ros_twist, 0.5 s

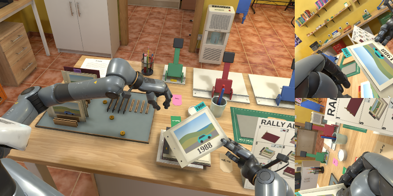R 589 -330 242, 23 97 11, 74 -10 -66, 0, tips 17 39 123, 24 54 125, 6 54 124, -14 43 56. L 590 -72 287, 13 -26 -96, -65 71 -28, 13, tips 17 -32 124, 25 -61 125, 6 -61 125, -13 -40 67. Base. Camera 12 -329 870, 66 37 -65, 50 -86 3

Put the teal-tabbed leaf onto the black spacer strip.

right_twist: {linear: {x: -0.010, y: -0.012, z: -0.018}, angular: {x: -0.07, y: 0.60, z: -0.37}}
right_gripper: {position: 0.000}
right_thumb: {thumb_x: 0.000, thumb_y: 0.000, thumb_z: 0.000}
right_index: {index_x: 0.000, index_y: 0.000, index_z: 0.000}
right_middle: {middle_x: 0.000, middle_y: 0.000, middle_z: 0.000}
right_ring: {ring_x: 0.000, ring_y: 0.000, ring_z: 0.000}
left_twist: {linear: {x: 0.033, y: 0.004, z: -0.037}, angular: {x: 0.37, y: -0.19, z: -0.59}}
left_gripper: {position: 0.013}
left_thumb: {thumb_x: 0.000, thumb_y: 0.000, thumb_z: 0.000}
left_index: {index_x: 0.000, index_y: 0.000, index_z: 0.000}
left_middle: {middle_x: 0.000, middle_y: 0.000, middle_z: 0.000}
left_ring: {ring_x: 0.000, ring_y: 0.000, ring_z: 0.000}
cmd_vel: {linear: {x: 0.000, y: 0.000}, angular: {z: 0.000}}
